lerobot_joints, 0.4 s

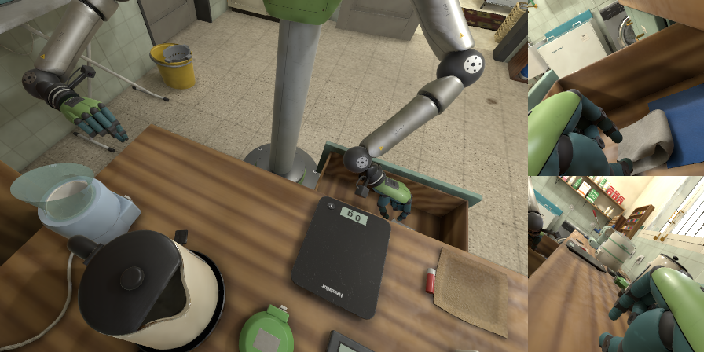R joints 69 41 -99 33 -1 82 66, 628 -303 921, 12 63 -77, 16 75 64, 7, tips 15 31 125, 16 63 125, 6 44 74, -10 40 66, -21 39 60. L joints 40 46 -79 80 10 -96 146, 496 456 728, 22 33 -92, 4 -94 -33, 10, tips 15 -29 124, 15 -64 126, 7 -44 74, -10 -41 66, -22 -39 59. Camera 911 172 1388, -53 -16 -83, -33 94 2
{"right_j1.pos": 69.4, "right_j2.pos": 41.0, "right_j3.pos": -98.6, "right_j4.pos": 33.1, "right_j5.pos": -0.6, "right_j6.pos": 82.2, "right_j7.pos": 66.3, "right_grip.pos": 8, "right_thumb_x.pos": 15.3, "right_thumb_y.pos": 30.9, "right_thumb_z.pos": 124.6, "right_index_x.pos": 15.9, "right_index_y.pos": 62.7, "right_index_z.pos": 125.4, "right_middle_x.pos": 5.8, "right_middle_y.pos": 43.6, "right_middle_z.pos": 74.0, "right_ring_x.pos": -10.0, "right_ring_y.pos": 40.0, "right_ring_z.pos": 66.1, "right_little_x.pos": -21.1, "right_little_y.pos": 38.8, "right_little_z.pos": 59.7, "left_j1.pos": 39.5, "left_j2.pos": 45.6, "left_j3.pos": -78.8, "left_j4.pos": 80.5, "left_j5.pos": 9.9, "left_j6.pos": -95.7, "left_j7.pos": 146.4, "left_grip.pos": 10, "left_thumb_x.pos": 15.1, "left_thumb_y.pos": -29.2, "left_thumb_z.pos": 124.2, "left_index_x.pos": 15.4, "left_index_y.pos": -64.5, "left_index_z.pos": 125.7, "left_middle_x.pos": 6.7, "left_middle_y.pos": -43.5, "left_middle_z.pos": 74.3, "left_ring_x.pos": -10.2, "left_ring_y.pos": -40.7, "left_ring_z.pos": 65.7, "left_little_x.pos": -21.7, "left_little_y.pos": -39.5, "left_little_z.pos": 59.2}

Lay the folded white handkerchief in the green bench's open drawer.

{"right_j1.pos": 69.4, "right_j2.pos": 41.1, "right_j3.pos": -98.6, "right_j4.pos": 33.3, "right_j5.pos": -0.6, "right_j6.pos": 82.2, "right_j7.pos": 66.3, "right_grip.pos": 8, "right_thumb_x.pos": 15.4, "right_thumb_y.pos": 30.9, "right_thumb_z.pos": 124.6, "right_index_x.pos": 15.4, "right_index_y.pos": 63.3, "right_index_z.pos": 125.4, "right_middle_x.pos": 5.7, "right_middle_y.pos": 43.5, "right_middle_z.pos": 74.1, "right_ring_x.pos": -10.3, "right_ring_y.pos": 40.0, "right_ring_z.pos": 65.5, "right_little_x.pos": -21.6, "right_little_y.pos": 38.6, "right_little_z.pos": 59.7, "left_j1.pos": 42.8, "left_j2.pos": 59.5, "left_j3.pos": -75.0, "left_j4.pos": 95.5, "left_j5.pos": 23.8, "left_j6.pos": -88.3, "left_j7.pos": 131.0, "left_grip.pos": 10, "left_thumb_x.pos": 15.3, "left_thumb_y.pos": -29.3, "left_thumb_z.pos": 124.2, "left_index_x.pos": 15.4, "left_index_y.pos": -64.3, "left_index_z.pos": 125.3, "left_middle_x.pos": 6.6, "left_middle_y.pos": -43.6, "left_middle_z.pos": 73.7, "left_ring_x.pos": -10.2, "left_ring_y.pos": -40.7, "left_ring_z.pos": 65.4, "left_little_x.pos": -21.4, "left_little_y.pos": -39.4, "left_little_z.pos": 58.6}
